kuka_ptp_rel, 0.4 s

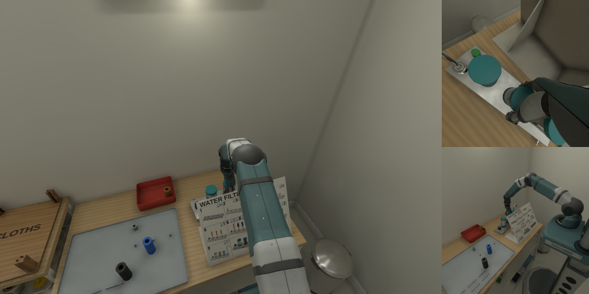R joints 9 65 67 48 167, 698 -112 126, 60 4 -80, -80 -5 -60, 73, tips 15 38 126, 23 123 116, 4 129 120. Torso joints 756. Base. Camera 21 146 940, 74 -25 -62, -32 -95 0

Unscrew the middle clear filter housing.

PTP_REL {A1 0.02, A2 -0.13, A3 0.21, A4 -0.10, A5 -0.02}
GRIP(53.9)
SET_thumb({thumb_x 2.6, thumb_y 14.9, thumb_z -5.1})
